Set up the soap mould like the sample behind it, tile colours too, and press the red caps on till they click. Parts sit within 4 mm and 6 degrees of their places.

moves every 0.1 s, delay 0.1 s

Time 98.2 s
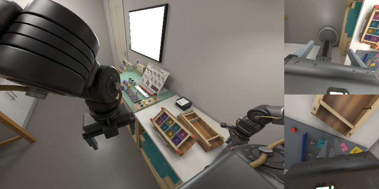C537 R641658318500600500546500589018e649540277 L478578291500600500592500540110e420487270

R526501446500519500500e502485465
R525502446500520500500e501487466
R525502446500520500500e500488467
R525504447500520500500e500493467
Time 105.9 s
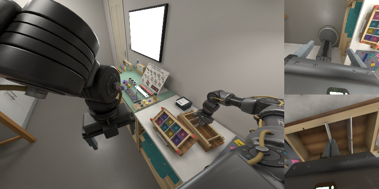C537 R617667367500600500466500594002e633571315 L478578291500600500592500540110e420487270

R500505500
R500506500
R500506500
R500505500
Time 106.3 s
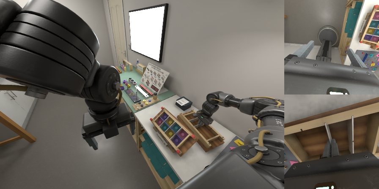C537 R617669367500600500466500594002e632572316 L478578291500600500592500540110e420487270

R500500500
hold
hold
hold
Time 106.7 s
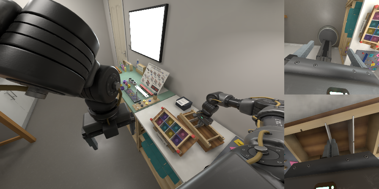C537 R617669367500600500466500594002e632572315 L478578291500600500592500540110e420487270

hold
hold
R500500499500500500512
hold
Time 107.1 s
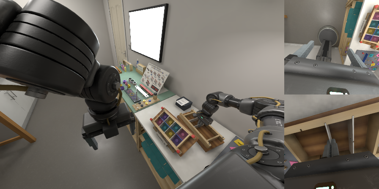C537 R617669367500600500466500594002e632572316 L478577291500600500592500540110e420487270

R500500500
hold
R499498500
R499493500
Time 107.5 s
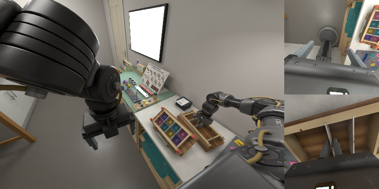C537 R617669367500600500466500594014e632572316 L478577291500600500592500540110e420487270

R500487500
R501479500
R502475495500502500500
R506475482500507500500
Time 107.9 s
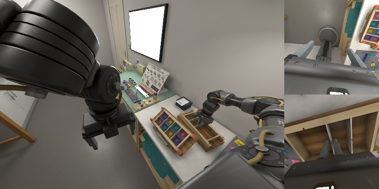C537 R617664367500600500466500594014e634568314 L478578291500600500592500540110e420487270

R512478467500513500500
R518486454500516500500
R521492448500518500504
R521498445500518500500
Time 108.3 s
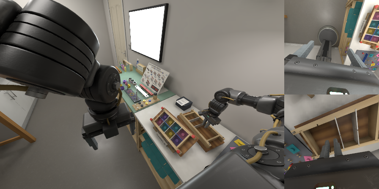C537 R622657354500600500482500598014e642557302 L478578291500600500592500540110e420487270

R521500445500518501500
R521501446500518501500
R521501446500518500500e508470469
R521501446500518500500
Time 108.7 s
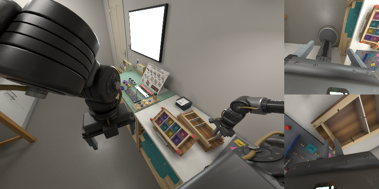C537 R631657331500600500509500600018e646543290 L478578291500600500592500540110e420487270

R521501446500518500500
R522501445499518501500
R521502446499518500500
R521502446500518500500
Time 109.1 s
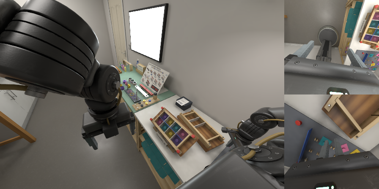C537 R638657313500600500530500595018e648533280 L478577291500600500592500540110e420487270

R521501447500518500500e502486472
R521501446500518500500e502488472
R521501445500518500500
R521501446500517500500
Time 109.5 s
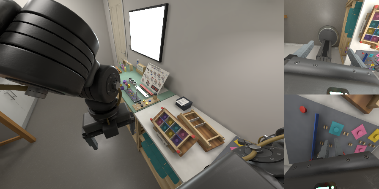C537 R647658289500600500555500584018e648529270 L478578291500600500592500540110e420487270

R521501447500518500500
R522502446500518500500
R521503446500518500500e501501469
R521505447500517500500e501504468
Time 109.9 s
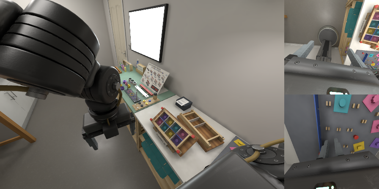C537 R656659269500600500573500568018e648527260 L478578291500600500592500540110e420487270

R518507451500517500500e501508469
R515511461500514500500e501511475
R510513474500510500500e502515480
R506513487e502516483
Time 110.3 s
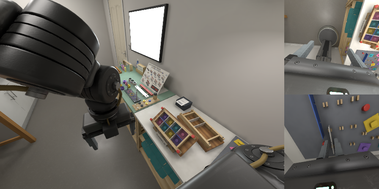C537 R661662254500600501584500555018e649531250 L478577291500600500592500540110e420487270

R502510496499502500500e501512484
R500506500
hold
hold
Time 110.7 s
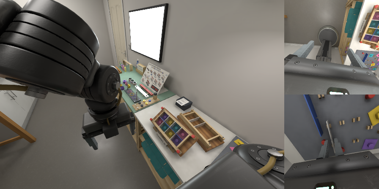C537 R662666252500600500586500552018e649534245 L478577291500600500592500540110e420487270

hold
R500508501e500511486
R500517501e499522472
R500523500e498530466
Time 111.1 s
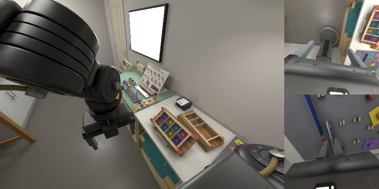C537 R662668252500600500585500552018e649538240 L478578291500600500592500540110e421487270

R500521498e497529471
R500514499e498520483
hold
hold
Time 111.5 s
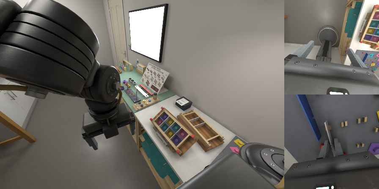C537 R662675252500600500585500552018e648547233 L478578291500600500592500540110e420487270

R499500500500500500482
R500500500
hold
hold
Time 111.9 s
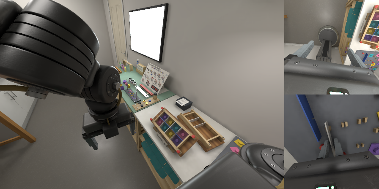C537 R662675252500600500586500552003e648547233 L478578291500600500592500540110e420487270

hold
hold
hold
hold
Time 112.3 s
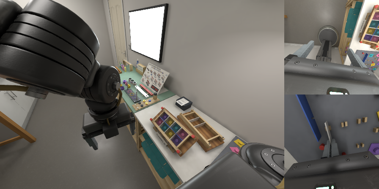C537 R662675252500600500585500552002e648547233 L478578291500600500592500540110e420487270

hold
R500490500
R499480502500499500500
R494471514500493499500
R487469530500486500500
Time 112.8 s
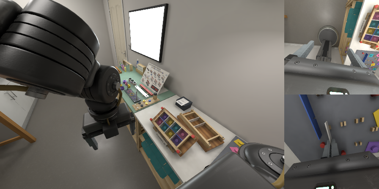C537 R661667255500600500583500556002e648541234 L478578291500600500592500540110e420487270

R481472545500480500500
R479478553500478500500
R478484556500478500500
R478486557500478500500
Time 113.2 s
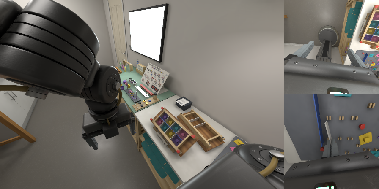C537 R654659272500600500566500575002e649533247 L478578291500600500592500540110e421487270

R477488557500478501500e503499536
R476488557500478500500
R477489557500479500500
R477491557500479500500
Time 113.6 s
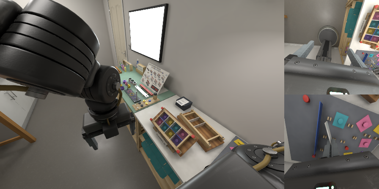C537 R646655294500600500542500591002e650532261 L478578291500600500592500540110e420487270

R477493558500479500500
R477494559501478500500
R476494558501478500500e498520537
R476495558500478500500e497525537
